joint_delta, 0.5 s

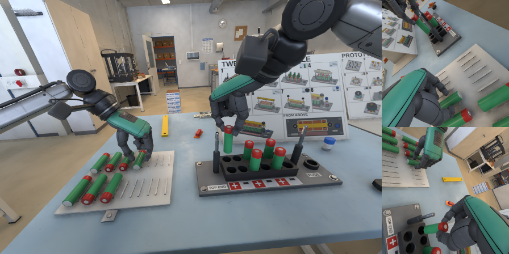R joints 120 34 -64 103 82 -85 14, 561 -28 122, 16 -13 -98, 62 78 0, 6, tips 16 32 124, 16 62 125, 7 45 63, -10 43 56, -22 41 51. L joints 117 61 -77 96 115 -83 -42, 556 217 30, 0 9 -100, -19 98 9, 13, tips 15 -28 124, 16 -67 125, 6 -43 74, -10 -40 66, -22 -39 60. Torso joints 75. Base. Head 9 4. Camera 268 13 269, 89 15 -44, 14 -99 -6

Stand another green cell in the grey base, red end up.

R464526474543472540516494t501516495i502485494m500500500r500499500l501499500 L492503498505497509496500t500500500i500500500m500501500r499500500l500500500 E500501
